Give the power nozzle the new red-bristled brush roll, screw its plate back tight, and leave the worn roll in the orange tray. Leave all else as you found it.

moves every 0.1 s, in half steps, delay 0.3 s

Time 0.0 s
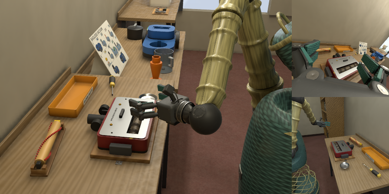C526 R502626500432511572572492569112e578550549

hold
R497502516498500500500
R491506539492498497500
R484508565482496494500
R478512586471494491500
R476514592463490491500e511512654
R478514586459488490500e520520658
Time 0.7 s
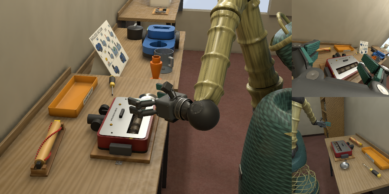C526 R500627508431517570571495571112e578550559

R483510579459488490500
R481510575459488490500
R479512574459490492500
R481510575459490492500
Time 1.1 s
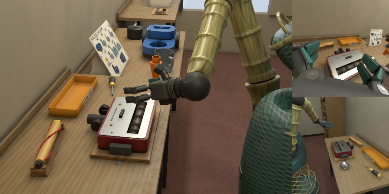C526 R496630529427543553564515575112e581555593

R481510575460490495500
R479510582460492497500
R476512586462492499460
R476512596466496501460
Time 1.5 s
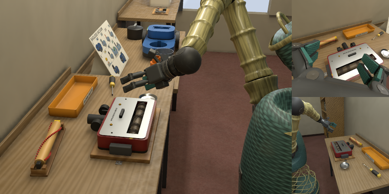C526 R492633546426560532560535572112e587570627

R475512606470500501460
R472514612478504502460
R470514614486508503477e540596576
R472514614496512504500
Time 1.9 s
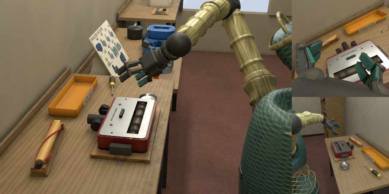C526 R487636565425565516558551564078e597593655

R472514614502516502500
R472512612504518500500
R472512612504518500500
R472512614504518500500
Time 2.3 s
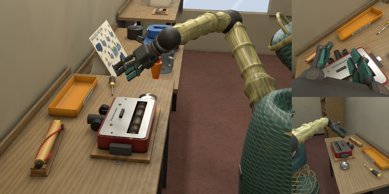C526 R481639590425564517561556556056e605611668

R474512614502518498500
R472512614502518496500
R472512614502518496500
R472512612501518490500
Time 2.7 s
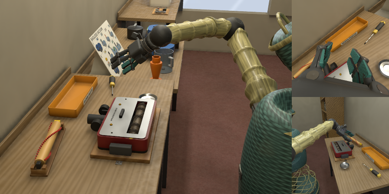C526 R475643619430565528570555547056e610621674

R472512612497518484500
R472512610492516477500
R474512610486514471500
R474512612481514464500
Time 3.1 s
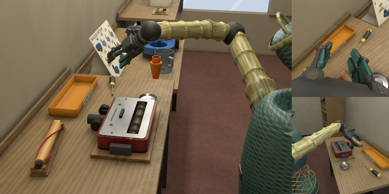C526 R470646641438570535578550538056e610625675

R472514610477514462500e444476479
R473522604473512460500e430480476
R475536598471510459500
R476560586471510461500
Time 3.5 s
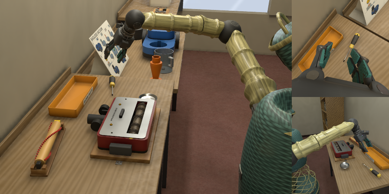C526 R465650666462588528592532523056e602621673

R482580567473510466500
R490588541478508474500
R496582520485506483500
R500562504493504489500
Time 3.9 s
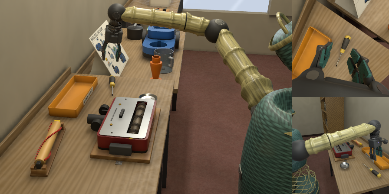C526 R461663685491599508599508511056e584621667

R498540498
R500518496500500500500
R502502498500500500500
hold
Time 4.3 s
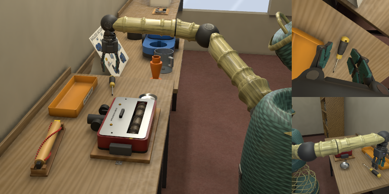C526 R460678688500600500600500508056e578626667

hold
hold
hold
R500496496
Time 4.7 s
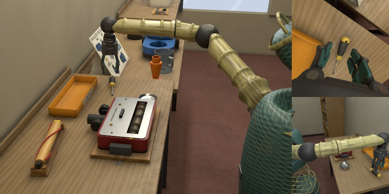C526 R460678688500600500600500508056e578626667

hold
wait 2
R508516499
R514534499
R512544499
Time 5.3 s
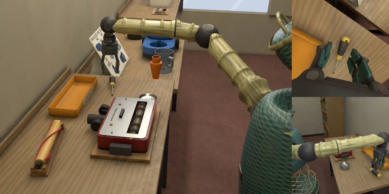C526 R460678688500600500600500508056e578626667

R506546499
R504542498500502500500
R502536498
R500530498
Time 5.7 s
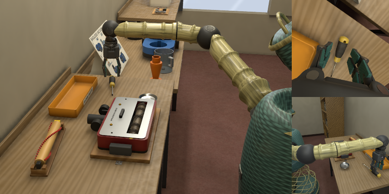C526 R462686688500600500600500508056e581629669

R500526498
R500514498
hold
hold
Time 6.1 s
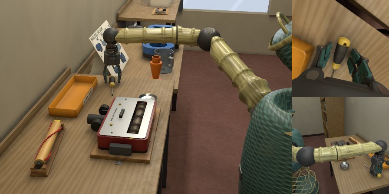C526 R463694688500600500600500507056e581632670

R500496498500500500471
hold
hold
hold
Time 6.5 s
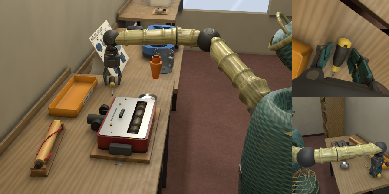C526 R463695688500600500600500507054e581632670

hold
hold
R500498500500500500493
R500498500500500500504
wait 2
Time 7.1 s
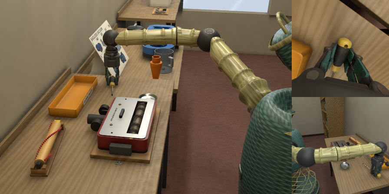C526 R463695688500600500600500507032e581632670

hold
hold
R500474498
R500444500502498500500
R492418503508492501500
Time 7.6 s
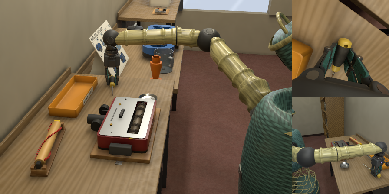C526 R463694688500600500600500507032e581632670

R479406506516486501500
R461402509528474506500
R451406506539462509500
R452414500547456514500
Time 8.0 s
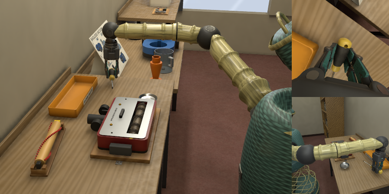C526 R460679690499600506599500513032e579625667

R457424492550454520500
R469436487550456526500e549488516
R481444482549458532500
R496454474547460536500
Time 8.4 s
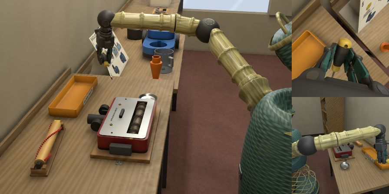C526 R450661690484592535591500542032e579616663

R511458467547462540500
R527470468544466544500
R539484471542468546500
R548498474540472548500
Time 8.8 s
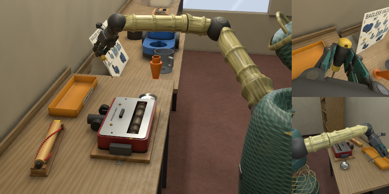C526 R449650685450567555574500567032e596619670

R554506477536478547500
R554518481530484547500
R553530487528490545500
R551540488527494540500
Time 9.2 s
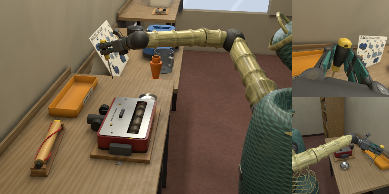C526 R458648679422527557559500581032e617642681

R541542490521496532500
R529542492514498521500
R512532495
R504520496502500504500
